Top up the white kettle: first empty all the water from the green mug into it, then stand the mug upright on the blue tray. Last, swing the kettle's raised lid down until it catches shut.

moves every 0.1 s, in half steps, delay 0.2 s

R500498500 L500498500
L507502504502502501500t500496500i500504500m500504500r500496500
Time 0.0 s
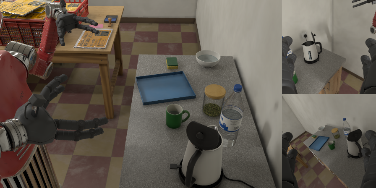C538 R467609378564520574567533433126t518426647i518574647m482574647r482426647e425674307 L441632513556507418417504444126t518574647i518426647m482426647r482574647e373702562

L519510507505504504500t500493500i500508500m500508500r500492500
L536524514509508507500t500490500i500510500m500510500r500490500
L553538519514510510500t500490500i500510500m500510500r500490500
L566550523518512511500t500496502i500508502m500508502r500492502
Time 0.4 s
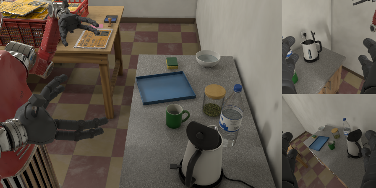C538 R467609378564520574567533433126t518426647i518574647m482574647r482426647e425674307 L445635515553511416416504447117t518566647i518434647m482434647r482566647e375700564

L576560524520512512500t500479502i500534501m500534501r500466501e517460530
L578566520520510512500t500503499i500501499m500501499r500499499e517460530
L574572517520506512500t500504498e518460526
L571574512520504510500t500504499i500494499m500494499r500506499
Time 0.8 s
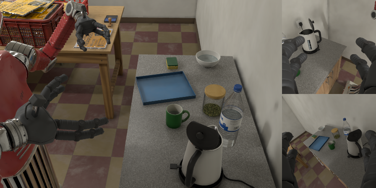C538 R467609378564520574567533433126t518426647i518574647m482574647r482426647e425674307 L460648519544526414411503455080t518552649i518456649m482456649r482544649e379692569

L572576510520502510500t500500499i500494499m500494499r500506499
L569578507518498509500
L565580504514496508500
L565582499513492506500e513476512
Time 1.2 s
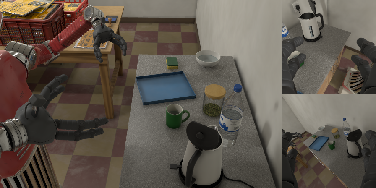C538 R467609378564520574567533433126t518426647i518574647m482574647r482426647e425674307 L473662522540539417409502458098t518558647i518445647m482445647r482555647e382687573

L565582498513490506500e515474513
L563582497510486507500
L562582495509484507500
L560586494509482505500
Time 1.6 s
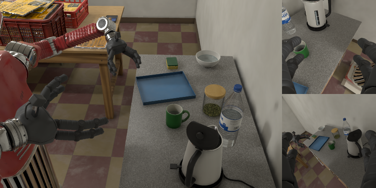C538 R467609378564520574567533433126t518426647i518574647m482574647r482426647e425674307 L488683522542550424412501453102t518559647i518442647m482442647r482558647e387681576

L560584492507478504500
L560582492503474503500
L560580492502474501500
L563582491502472501500
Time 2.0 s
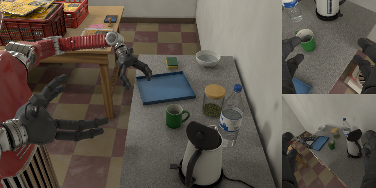C538 R467609378564520574567533433126t518426647i518574647m482574647r482426647e425674307 L500699521548555432418500442102t518559647i518442647m482442647r482558647e391679576

L562582493502468501500
L560578492500466500500
L556568493498468499500
L545552494496474499500
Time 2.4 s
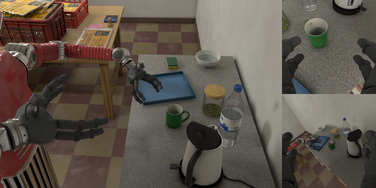C538 R467609378564520574567533433126t518426647i518574647m482574647r482426647e425674307 L515720520562557446434501425102t518559647i518442647m482442647r482558647e398686572

L533532495497480497500
L518514497499488498500
L507502498
hold
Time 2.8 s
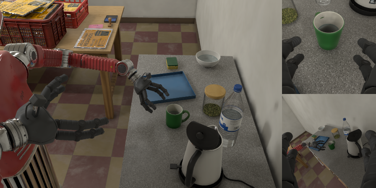C538 R467609378564520574567533433126t518426647i518574647m482574647r482426647e425674307 L522729519569556454445500417102t518559647i518442647m482442647r482558647e402693567

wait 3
L498496501
L498494501
hold
hold
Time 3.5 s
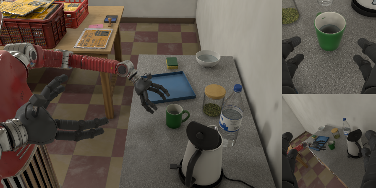C538 R467609378564520574567533433126t518426647i518574647m482574647r482426647e425674307 L522728519570556455445500416102t518559647i518442647m482442647r482558647e402693567

L501498498
L508504492
L519514485
L536528475
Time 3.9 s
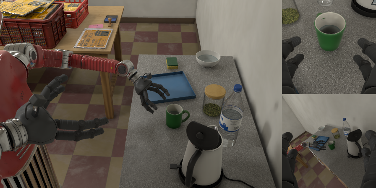C538 R467609378564520574567533433126t518426647i518574647m482574647r482426647e425674307 L523729519570556455445500416102t518559647i518442647m482442647r482558647e402694566

L551538465
L555540459
L548536464t500496500i500501500m500501500r500499500
L537528473t500493500i500504500m500504500r500496500
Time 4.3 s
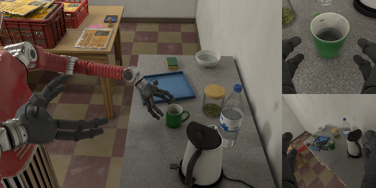C538 R467609378564520574567533433126t518426647i518574647m482574647r482426647e425674307 L531735513569556454445500416102t518559647i518442647m482442647r482558647e409699561

L523516484
L510508493t500497500i500505500m500505500r500495500
L502500499i500504500m500504500r500495500
Lt500499500
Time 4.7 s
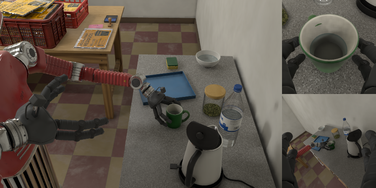C538 R467609378564520574567533433126t518426647i518574647m482574647r482426647e425674307 L538741508570556454445500416091t518553647i518446647m482446647r482554647e417704552

Lt500497500i500504500m500504500r500497500
Lt500494500i500506500m500506500r500494500
Lt500491500i500509500m500509500r500491500
Lt500491500i500511500m500511500r500489500
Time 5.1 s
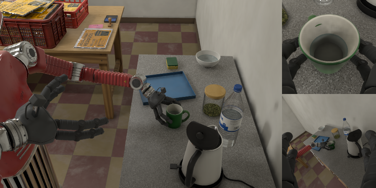C538 R467609378564520574567533433126t518426647i518574647m482574647r482426647e425674307 L538741508570556455445500416083t518549647i518451647m482451647r482549647e417704552

Lt500493500i500511500m500511500r500489500
Lt500505500i500501500m500501500r500499500
Lt500486498i500527495m500527495r500473495
Lt500466492i500552482m500551482r500448481
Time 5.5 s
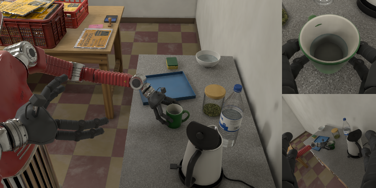C538 R467609378564520574567533433126t518426647i518574647m482574647r482426647e425674307 L538741508570556455445500416073t518545647i518456647m482457647r482543647e417704552

Lt500453483i500565465m500565465r500434464
hold
Li500563466m500563466
hold
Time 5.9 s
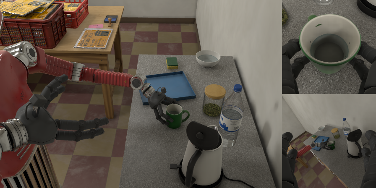C538 R467609378564520574567533433126t518426647i518574647m482574647r482426647e425674307 L539741508570556455445500416067t519542646i518459646m482460646r482541646e417704552

Lr500435465
L498496501
L498488501
L498478501
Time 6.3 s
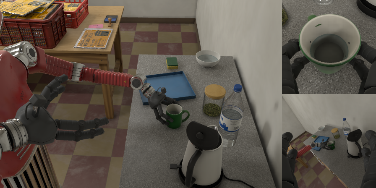C538 R467609378564520574567533433126t518426647i518574647m482574647r482426647e425674307 L539741508570556455445500416067t519542646i518459646m482460646r482541646e417704552

L501456496e503494503
L505438491e510490503
L511420474501504498500e525484501
L518414459500508500500e539482494
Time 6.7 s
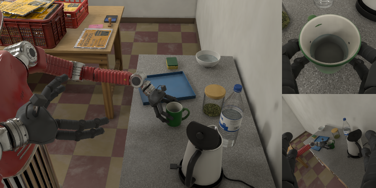C538 R467609378564520574567533433126t518426647i518574647m482574647r482426647e425674307 L539736508569556455445500416067t519542646i518459646m482460646r482541646e417703553

L528412445500510500500
L530416438498512499500
L531414434499512498500
L528416437500512500500
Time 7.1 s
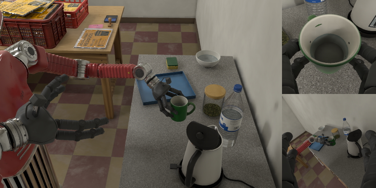C538 R467609378564520574567533433126t518426647i518574647m482574647r482426647e425674307 L544717497566556450440500420067t519542646i518459646m482460646r482541646e428699550

L530416438500512500500
L530416436501512498500
L530420436501512498500
L530420436501512498500
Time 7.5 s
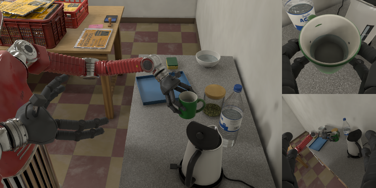C538 R467609378564520574567533433126t518426647i518574647m482574647r482426647e425674307 L550703485562556445434500425067t519542646i518459646m482460646r482541646e438694545

L533424433505510497500
L536432431510510494500e560460440
L539440428515510492500
L538452430520510489500
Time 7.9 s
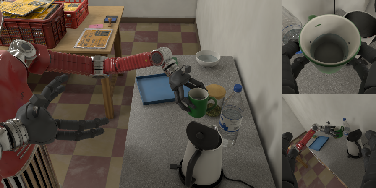C538 R467609378564520574567533433126t518426647i518574647m482574647r482426647e425674307 L559687469558557442427504431067t519542646i518459646m482460646r482541646e454684532

L533466443520508489500
L526476453518506488500
L516488471513502491500
L509490484508502494500
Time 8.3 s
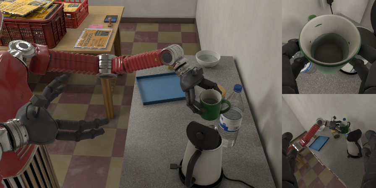C538 R467609378564520574567533433126t518426647i518574647m482574647r482426647e425674307 L566680457558561446424516437067t519542646i518459646m482460646r482541646e462677522

L502494494
hold
L496494501500500500500
hold
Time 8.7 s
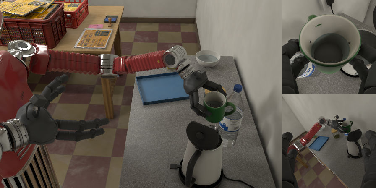C538 R467609378564520574567533433126t518426647i518574647m482574647r482426647e425674307 L568680454559561448424522439067t519542646i518459646m482460646r482541646e465674518

hold
L498494499505502497500
L500494500507504496500
L501492496515508492500
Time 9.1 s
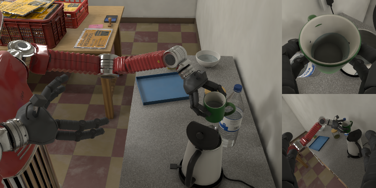C538 R467609378564520574567533433126t518426647i518574647m482574647r482426647e425674307 L568680454559562449424523440067t519542646i518459646m482460646r482541646e465674518

L504494495520510487500
L506494493526514482500
L506496493528514481500
L505498491528516481500
